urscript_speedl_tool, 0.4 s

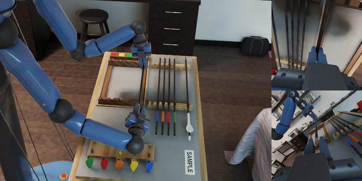R 30 1053 1243, 8 0 100, 90 44 -7, 19. L 56 1055 1588, 15 99 -1, -99 15 8, 8. Base. Camera 1229, 1 61 79, 100 -1 0

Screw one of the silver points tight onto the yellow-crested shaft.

speedl(in_tool([0.001, 0.002, 0.000, 0.01, -0.01, -2.07]), a=5) # right
rq_move(205) # right
speedl(in_tool([0.000, 0.000, 0.000, 0.00, 0.00, 0.00]), a=5) # left
rq_move(255) # left
set_base([0.000, 0.000, 0.000])
